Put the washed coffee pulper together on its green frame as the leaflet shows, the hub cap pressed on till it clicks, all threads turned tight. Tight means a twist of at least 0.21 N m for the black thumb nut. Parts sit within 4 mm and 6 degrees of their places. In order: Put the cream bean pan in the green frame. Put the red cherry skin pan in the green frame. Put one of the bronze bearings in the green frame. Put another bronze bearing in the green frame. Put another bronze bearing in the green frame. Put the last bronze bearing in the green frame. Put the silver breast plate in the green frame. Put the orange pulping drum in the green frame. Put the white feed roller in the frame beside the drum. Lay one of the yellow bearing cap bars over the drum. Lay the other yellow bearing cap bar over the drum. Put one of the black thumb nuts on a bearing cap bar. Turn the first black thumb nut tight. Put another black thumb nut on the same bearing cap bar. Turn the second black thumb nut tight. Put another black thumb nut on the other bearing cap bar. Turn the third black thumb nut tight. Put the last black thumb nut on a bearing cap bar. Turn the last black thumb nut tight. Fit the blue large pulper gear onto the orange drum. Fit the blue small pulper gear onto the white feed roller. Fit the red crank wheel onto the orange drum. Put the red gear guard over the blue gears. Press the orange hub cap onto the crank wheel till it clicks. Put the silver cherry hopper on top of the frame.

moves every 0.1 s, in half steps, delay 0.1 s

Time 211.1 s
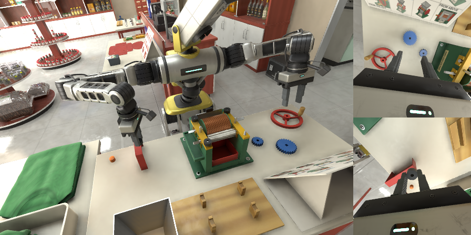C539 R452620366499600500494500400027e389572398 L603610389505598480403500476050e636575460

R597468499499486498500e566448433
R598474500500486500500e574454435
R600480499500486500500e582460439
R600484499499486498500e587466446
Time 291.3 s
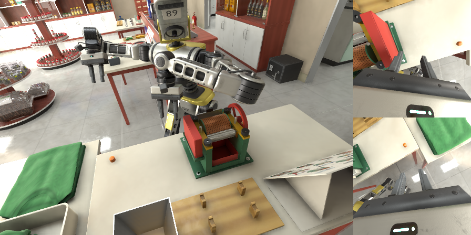C539 R395589440498586450400500504035e376575528 L478609383494596474404501527047e548574369

L399526499e411498499
L402536497e416510502
L404542496
L409550495
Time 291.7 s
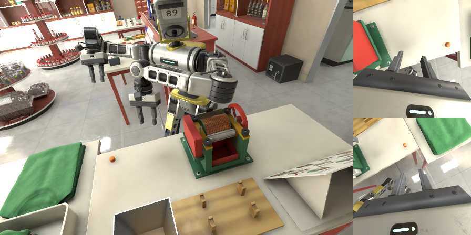C539 R395589440498586450400500504035e376575529 L453616383494597474404501527047e523572369

L413558495
L416564495
L418566496
L418568496
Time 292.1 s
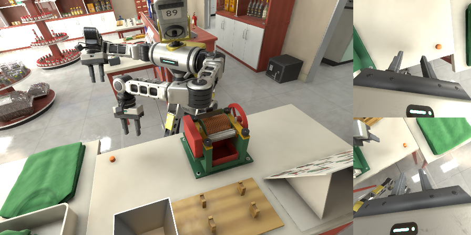C539 R395589440498586450400500504035e376575529 L437627382494596474404501527047e510577372

L418568496
L420568495
L420568495
L423568495
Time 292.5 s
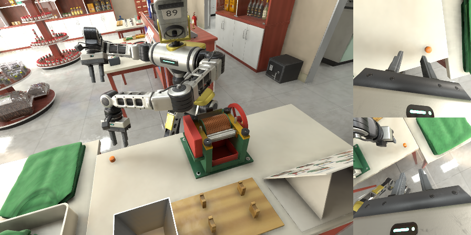C539 R395589440498586450400500504035e376575529 L417644381494597474404501527047e491586382

L428562497
L445548496
L463534498
L482520498
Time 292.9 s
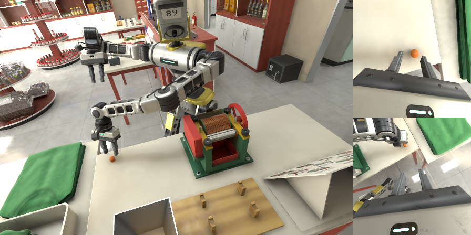C539 R395589440498586450400500504035e376575529 L404654381494597475404501527047e479592394

hold
L501502497501500502500
hold
L500500500
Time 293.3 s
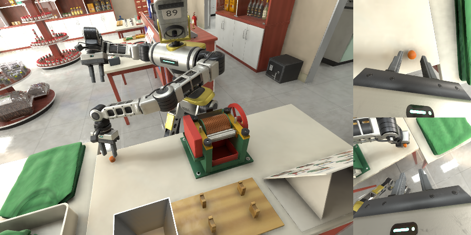C539 R395589440498586450400500504035e376575529 L404655380493597475404500527047e479592394

hold
L500506500
L500518500
L498526501
L498528501
